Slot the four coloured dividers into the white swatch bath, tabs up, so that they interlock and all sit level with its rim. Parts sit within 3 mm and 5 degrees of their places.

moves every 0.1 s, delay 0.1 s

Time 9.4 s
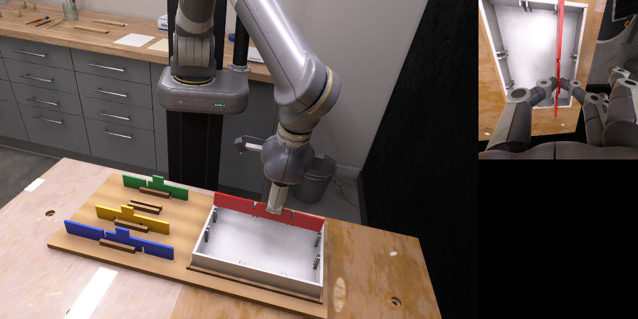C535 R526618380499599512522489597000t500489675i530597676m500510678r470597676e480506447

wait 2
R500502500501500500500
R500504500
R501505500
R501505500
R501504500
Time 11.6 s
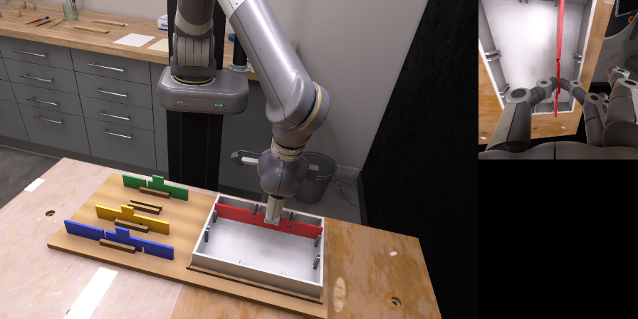C535 R527626380503599512522488597000t500489675i530597676m500510678r470597676e478509444

R500505500
R500505500
R500505500
R500505500
R500505500
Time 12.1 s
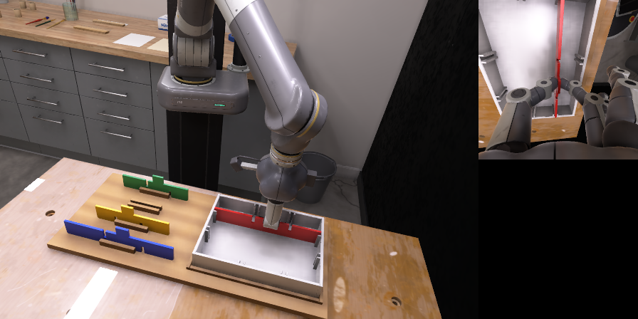C535 R527629380502599512522488597000t500489675i530597676m500510678r470597676e478510443

R499504500
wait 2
Rt500513494m500478489
Rt500499500m500499500
R500501500t500498500m500501500
R500500500t500497500m500502500
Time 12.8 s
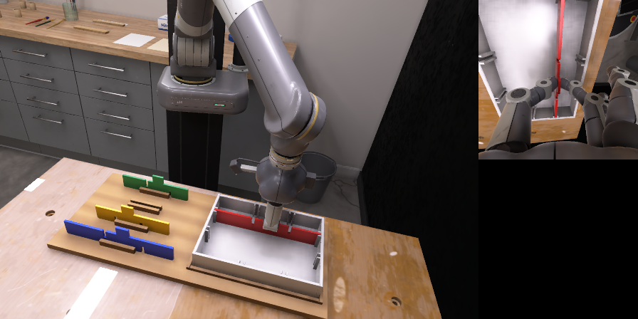C535 R527630380503599512522488597000t500487675i530597676m500511678r470597676e479510442

R500494501t500497500m500503500
R499485501t500492500i500508496m500508500r500508496
R499475500500501500500t500485500i500516491m500515500r500516491
R498470501500504500500t500487500i500516490m500512500r500516490
R493474503500510500500i500513491r500513491
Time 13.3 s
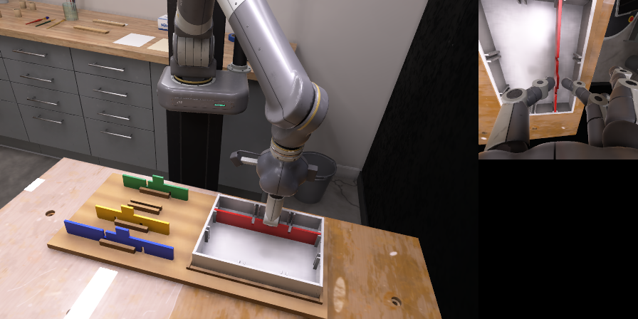C535 R526622380503599512523488596022t500477676i530608670m500522678r470608670e477506446

R486481507501517500500i500510492r500510492
R478490510501527500500t500499500i500511491r500511491
R472497512500535500500
R467500515500541500500
R464500517500546500500i500502498r500502498
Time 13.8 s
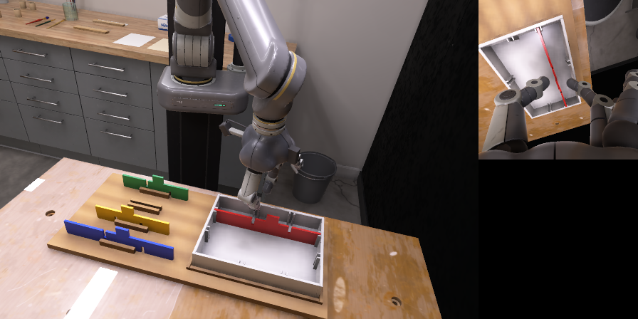C535 R517616384507599510560488579032t500471676i530622659m500526678r470622659e474499455

R463499517500547500500
R463499517500547500500
R463500517501547500500
R463500517501547500500
R463500517500548501500
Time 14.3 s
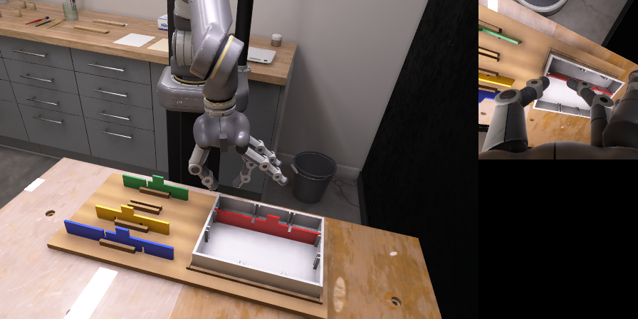C535 R495616393512599499599488493032t500471676i530624657m500526678r470624657e469489474

R464500518500548501500
R465500518501547500500
R464500517501547500500
R463500517501547501500
R465500517501546501500
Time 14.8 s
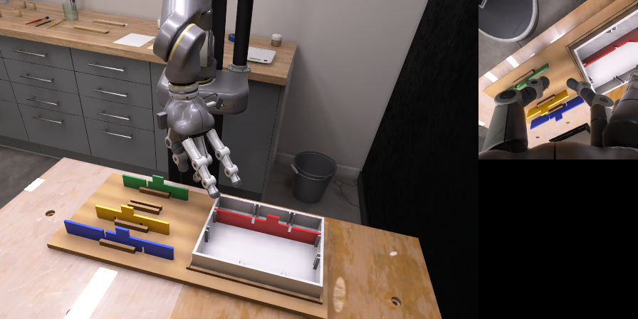C535 R476616401508599491561488421032t500471676i530624657m500526678r470624657e468485485

R468501515500543501500
R471503513500538501500
R477506510501530501500
R484508507501521501500
R491508504500512501500
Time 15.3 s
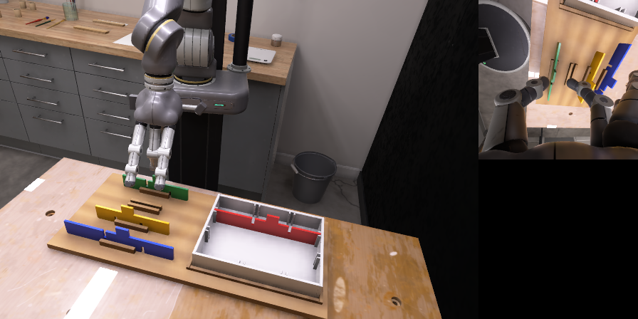C535 R459617409499599489489489401032t500471676i530624657m500526678r470624657e467483491

R496508502500505501500
R499507501
R500505500
hold
hold
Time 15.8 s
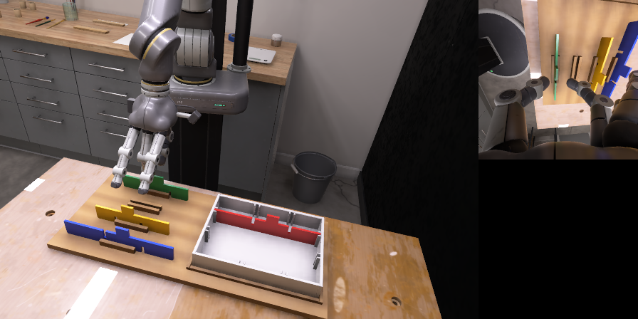C535 R457621410497599489478489403032t500471676i530624657m500526678r470624657e467484488

hold
hold
R500505499t500504500m500494500
R500511499
R500516500t500504500m500494500
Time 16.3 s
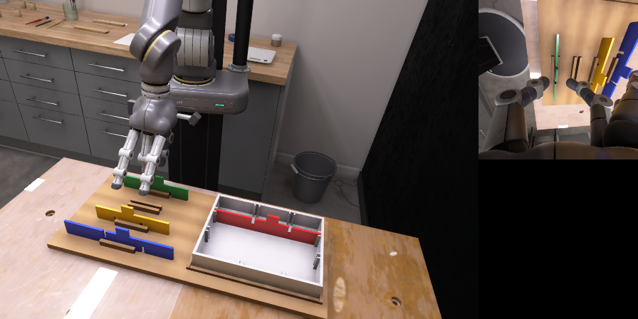C535 R457623410497599489478489403026t500473676i530624657m500523678r470624657e467485486

R500517500500500499500t500504500m500494499
R500514500t500504500m500494499
R500511500t500504500m500495500
R501507500t500504500m500496500
R500504500t500504500m500496500
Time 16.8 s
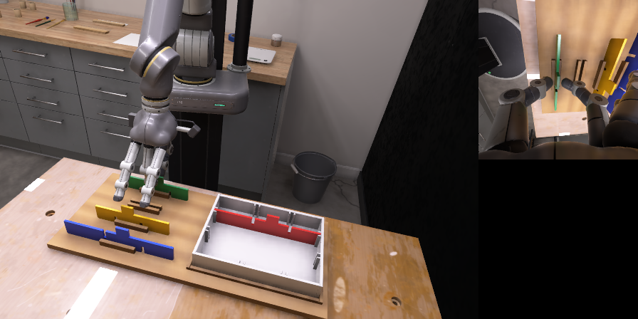C535 R457630410498599489478489403013t500479676i530624657m500515678r470624657e467486480

R500502500t500504500m500495500
Rt500504500m500495500
Rt500504500m500495500
Rt500504500m500495500
Rt500504500
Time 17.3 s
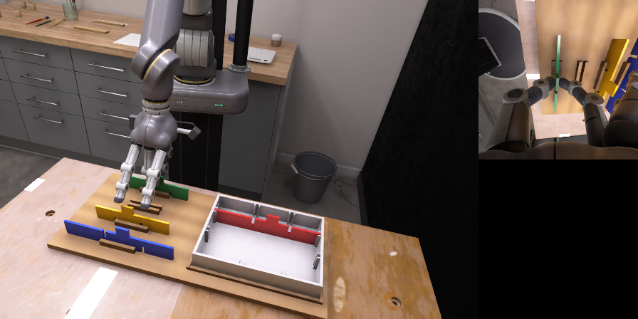C535 R457631409498599489478489403003t500484676i530624657m500509678r470624657e467486480

Rt500508496i500497502m500486493r500497502
Rt500518491i500494505m500471483r500494505
Rt500526486i500492506m500461473r500492506
R500499500t500525487i500492506m500462475r500492506
R500492500t500525487i500492506m500462475r500492506
R500484500i500492505r500492505
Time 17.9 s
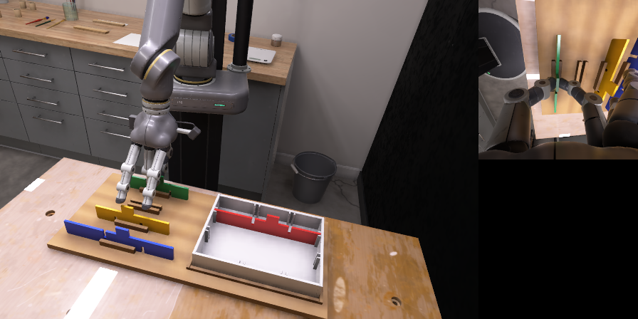C535 R457631409498599489478489403000t500486675i530615664m500507677r470615664e467486481

R500474501i500492505r500492505
R500466500i500492505r500492505
R504465497500497500500i500493504r500493504
R510470494500494500500i500493504r500493504
R519481490501489501500i500493504r500494504
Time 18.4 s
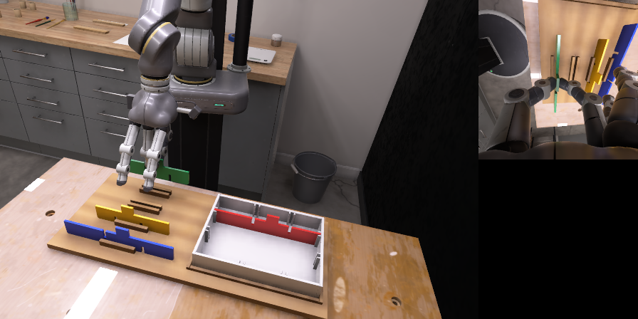C535 R457616409498599488480488403000t500486675i530605670m500507677r470605670e467483492

R527491485501484501500r500495503
R537498479500479501500i500495503r500494503
R544500476500475501500i500495503r500495503
R549500474500472501500
R549500473500471500500
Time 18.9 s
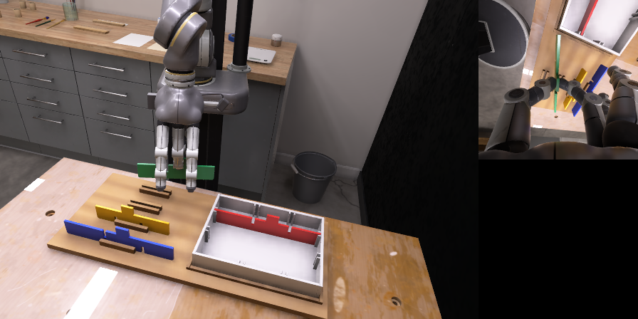C535 R477611399500599489519489402000t500486675i530596676m500507677r470596676e471485485

R549500473499471500500
R549499474499471500500
R550499474499471500500
R550500473499472500500
R549500473499472500500
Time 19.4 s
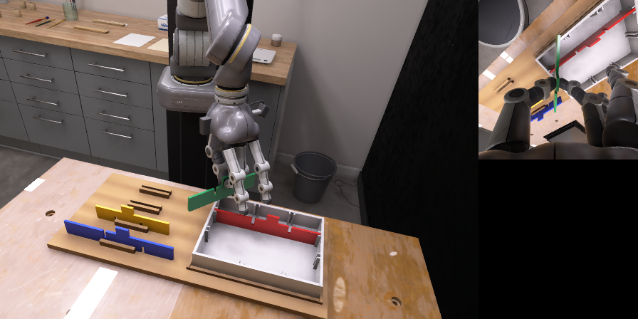C535 R506611385505599490568489428000t500486675i530594677m500507677r470595677e477491470

R548500473498472500500
R545502475498474500500e515517474
R540504479499477500500
R531507483499482499500
R522510488499487499500
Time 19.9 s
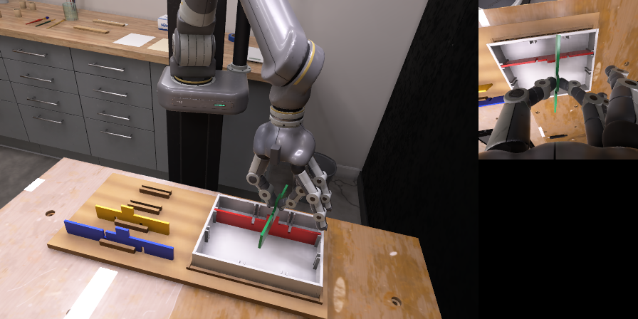C535 R529612373508599492593490466000t500486675i530594677m500507677r470595677e483499457

R511511494499493499500
R505511497499497499500
R501508499
R499505500
hold
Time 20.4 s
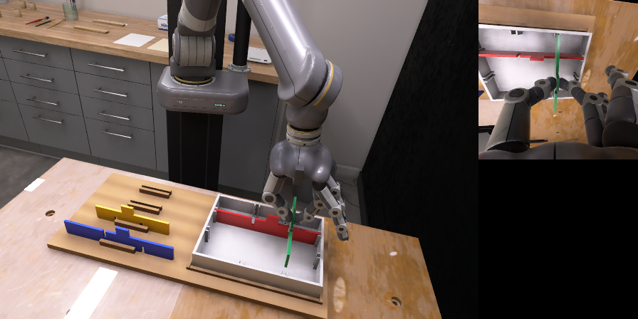C535 R536618370510599493597489479000t500486675i530594677m500507677r470595677e485504451

hold
hold
R500500500
hold
R501501499501500501500
R502501498501500502500
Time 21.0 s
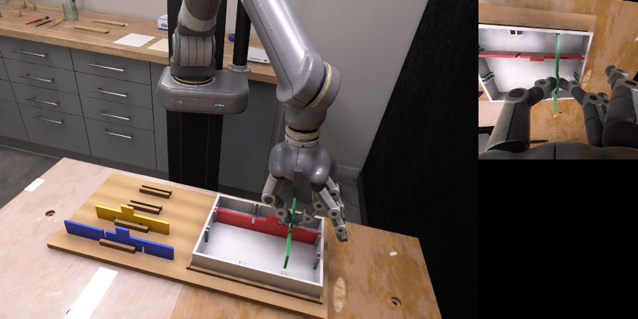C535 R536618370510599493597489478000t500486675i530594677m500507677r470595677e486504451

R502502499
R501503500
R500504501
R500505500
R500504501
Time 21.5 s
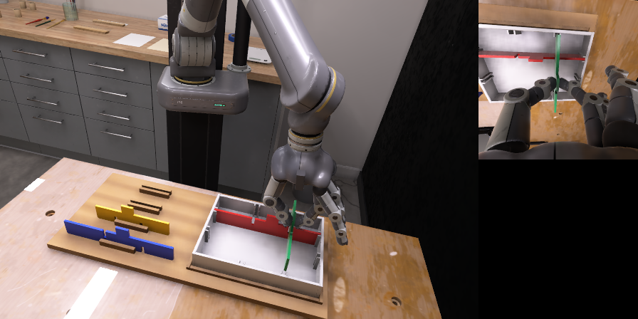C535 R536620370508599493597490478000t500486675i530594677m500507677r470595677e487505450

R500503502
R500501503
R501501502501500500500
R500502501502500499500
R500503500503500499500
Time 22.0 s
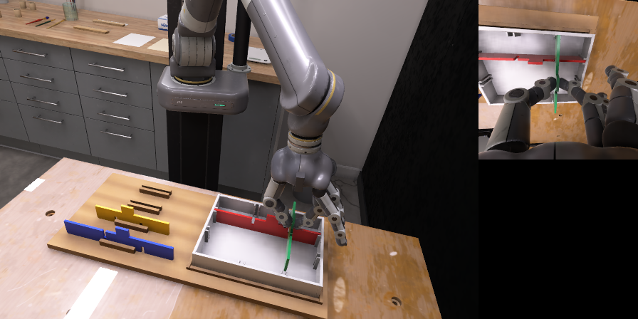C535 R536621370509599495597490478000t500486675i530594677m500507677r470595677e487506449

R500503499503500499500
R500503499503500499500
R499504499
R499504500
R500504500
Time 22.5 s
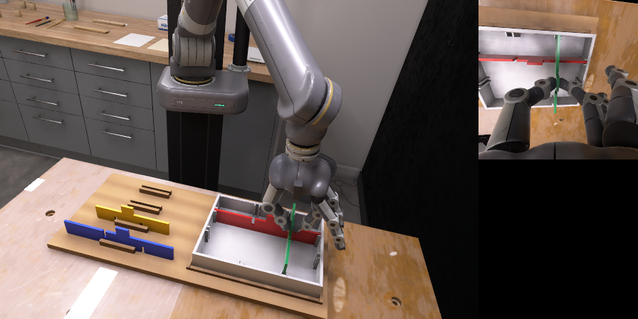C535 R536623370510599499597490478000t500486675i530594677m500507677r470595677e486508447

R500505500
R500506500
R500505500
R500505500
R500505500
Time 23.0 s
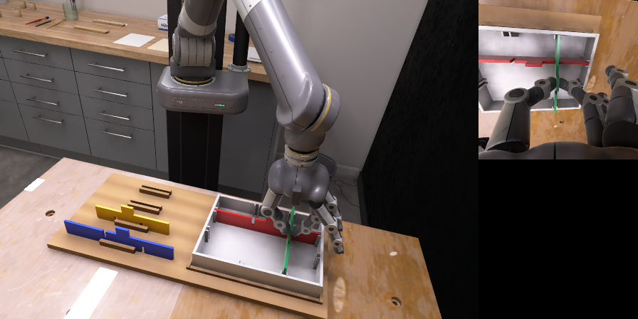C535 R536626370510599499597490478000t500486675i530594677m500507677r470595677e487509446

R500506500
R500506500
R500505500
R500505500
R500505500
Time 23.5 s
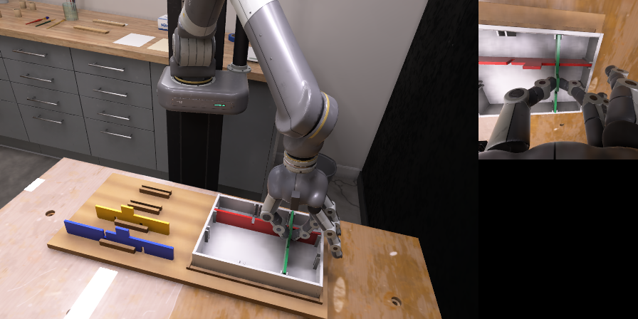C535 R536630370510599499597490478000t500486675i530594677m500507677r470595677e487510444

R500504500
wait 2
Rt500513494m500479489
R499501500t500500501m500499500
Rt500498500m500501500
R500500500t500497500m500502500
R500494500t500496499m500503499
R500485500t500491500i500509496m500510500r500508496
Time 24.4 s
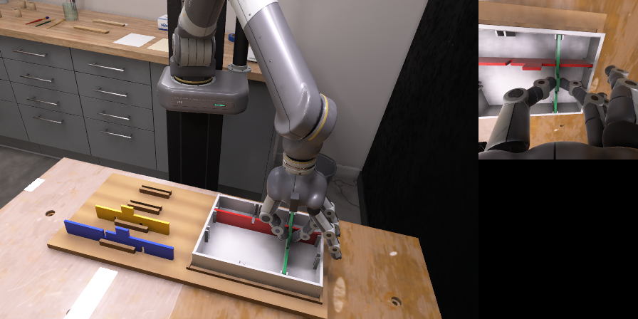C535 R536630370510599499597490478004t500483675i530594677m500510678r470595677e487510444

R498475500t500485500i500517491m500517500r500517491
R496470500500502500500t500489501i500517490m500514501r500521487
R488474500500507500500t500494501i500515490r500518487
R477482500500512500500i500513490r500510492
R464490499501517500500i500512491r500509493
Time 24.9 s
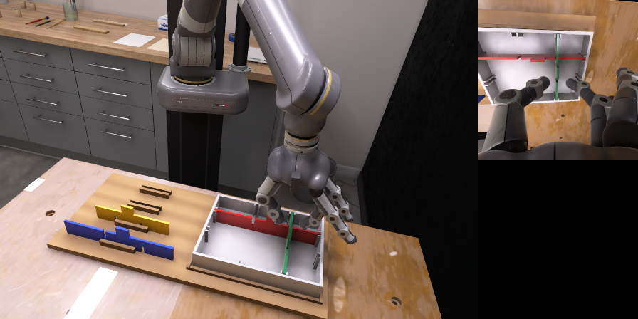C535 R532617369510599497595490471032t500471676i530614665m500526678r470614666e484504451

R454497499501523500500
R446500499500527500500r500507493
R440500499500530500500i500502498r500504496
R438500500500531500500
R438500499500531501500
